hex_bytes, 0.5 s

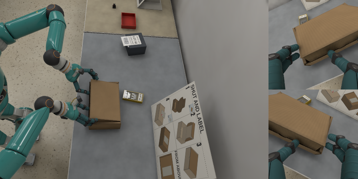R -83 941 424, 69 70 19, 48 -24 -84, 66, tips 0 -43 145, 12 43 147, -12 36 146. L -95 939 588, 70 71 -9, -35 23 -91, 69, tips 0 44 145, 12 -42 147, -12 -41 146. Base. Camera 1045, 11 85 52, 99 -13 0

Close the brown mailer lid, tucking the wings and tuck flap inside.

8CF8B66E37FC80A7F470E8007EE8008008008008008598158BD7556FF80080080071D8008008008007F07F28007ED801800800800
